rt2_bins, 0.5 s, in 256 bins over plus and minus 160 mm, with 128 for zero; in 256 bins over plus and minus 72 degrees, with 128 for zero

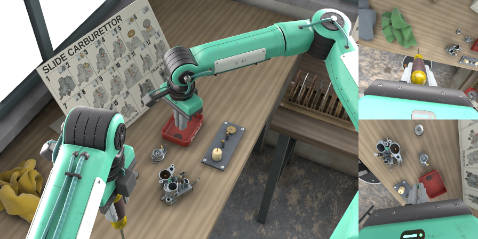R 615 -181 128, 0 0 -100, 99 -17 0, 6. L 483 181 333, -5 -1 -100, 24 -97 0, 31. Base. Camera 139 433 1053, 40 -51 -76, -79 -61 -1

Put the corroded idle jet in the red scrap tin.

0 156 56 112 128 128 128 254 128 128 128 128 128 128 255 128 128 128
